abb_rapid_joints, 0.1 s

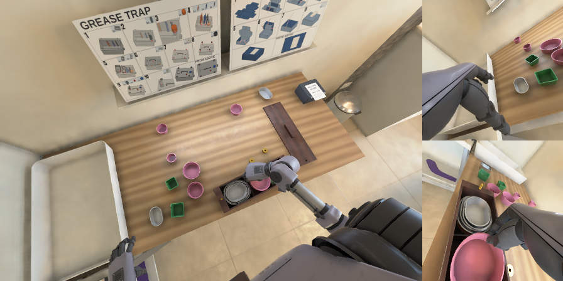R joints -33 21 116 48 -60 -56, 235 -273 876, -4 -2 -100, 57 82 -3, 0, tips 15 42 124, 21 54 126, 5 53 125, -12 43 56, -28 41 51. L joints -52 0 139 0 -43 0, 224 271 1000, 12 0 -99, -99 0 -12, 96, tips 15 12 123, 26 -105 124, 5 -106 125, -16 -106 122, -40 -102 103. Torso joints 642. Base. Head -31 68. Camera 209 -30 1731, 33 -20 -92, -52 -85 0
T_ROB_R: MoveAbsJ [-32.8,21.4,115.7,47.5,-59.7,-55.7], vmax, fine, tool0;
T_ROB_R: g_MoveTo 0.0;
T_ROB_R: Set_thumb [14.9,42.4,124.1];
T_ROB_R: Set_index [21.0,53.5,125.8];
T_ROB_R: Set_middle [5.0,52.9,124.6];
T_ROB_R: Set_ring [-11.8,43.4,56.0];
T_ROB_R: Set_little [-27.8,40.5,51.0];
T_ROB_L: MoveAbsJ [-51.6,0.2,138.6,0.0,-42.9,0.0], vmax, fine, tool0;
T_ROB_L: g_MoveTo 96.0;
T_ROB_L: Set_thumb [15.0,12.0,123.1];
T_ROB_L: Set_index [25.9,-105.4,124.4];
T_ROB_L: Set_middle [5.0,-106.2,125.3];
T_ROB_L: Set_ring [-16.1,-106.3,121.7];
T_ROB_L: Set_little [-39.7,-102.0,103.2];
Set_torso [642.5];
Set_base [0.0,0.0,0.0];
Set_head [-31.4,67.6];

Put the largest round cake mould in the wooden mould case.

T_ROB_R: MoveAbsJ [-31.9,20.0,112.0,48.3,-57.9,-59.2], vmax, fine, tool0;
T_ROB_R: Set_thumb [22.3,80.4,101.1];
T_ROB_R: Set_index [19.0,28.6,112.9];
T_ROB_R: Set_middle [5.0,35.0,113.6];
T_ROB_R: Set_ring [-11.7,43.4,56.0];
T_ROB_R: Set_little [-27.6,40.6,51.0];
T_ROB_L: MoveAbsJ [-51.6,0.1,138.6,0.0,-42.8,0.0], vmax, fine, tool0;
Set_head [-31.2,67.6];
